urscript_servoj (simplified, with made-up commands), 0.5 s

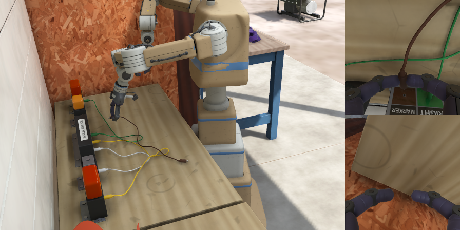R joints 109 16 -122 116 -72 -8 137, 386 -224 917, 24 -20 -95, 65 76 0, 24, tips 0 -20 130, 0 20 130. L joints 85 16 -101 87 -71 -25 90, 484 159 865, 36 3 -93, -34 94 -10, 7, tips 0 13 129, 0 -11 130. Torso joints 523. Base. Camera 101 1559 1631, 7 -88 -48, -100 -4 -6
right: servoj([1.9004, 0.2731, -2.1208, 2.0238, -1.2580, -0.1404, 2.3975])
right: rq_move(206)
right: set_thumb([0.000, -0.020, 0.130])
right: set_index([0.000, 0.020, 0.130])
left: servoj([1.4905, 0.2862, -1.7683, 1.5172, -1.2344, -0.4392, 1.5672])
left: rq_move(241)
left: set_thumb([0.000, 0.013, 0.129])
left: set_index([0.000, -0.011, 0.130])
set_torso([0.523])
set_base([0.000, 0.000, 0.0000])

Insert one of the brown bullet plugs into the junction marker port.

left: servoj([1.4683, 0.2671, -1.7879, 1.3342, -1.1386, -0.3916, 1.3995])
left: rq_move(255)
left: set_thumb([0.000, 0.005, 0.125])
left: set_index([0.000, 0.001, 0.123])
set_base([0.000, 0.000, -0.0001])
